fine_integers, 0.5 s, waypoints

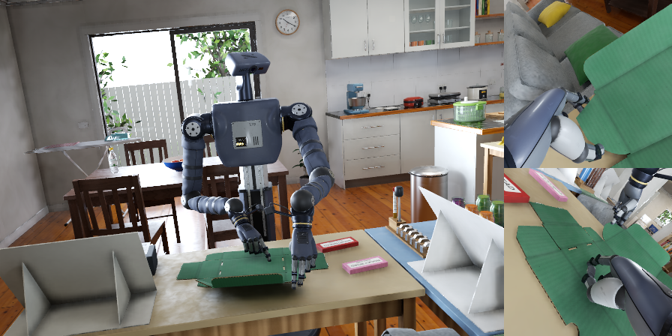R 402 15 -4, 17 11 -98, 86 47 20, 0, tips 33 78 94, 29 111 121, 5 41 64, -10 37 59, -22 38 55. L 679 143 64, -18 -14 -97, -98 -2 18, 71, tips 15 -9 125, 24 -102 125, 6 -87 125, -10 -40 66, -21 -39 60. Base. Camera 1850 113 659, -98 -6 -21, -4 99 -9
40216,1501,-388,15390,26148,2743,0,3287,7772,9438,2900,11085,12114,542,4061,6433,-1006,3746,5855,-2190,3767,5483,67907,14271,6403,20946,-20244,-458,7062,1529,-916,12461,2396,-10220,12550,630,-8735,12505,-966,-4008,6634,-2136,-3944,5967,0,0,0

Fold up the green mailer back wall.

39848,1090,-1776,15504,26392,1894,0,3286,7766,9434,2708,9128,12616,538,4042,6513,-1016,3747,5830,-2212,3715,5549,66908,14230,8203,20739,-19982,-873,6593,1534,-1491,12428,2410,-10428,12530,629,-8828,12497,-949,-4012,6652,-2117,-3979,5973,-61,0,0
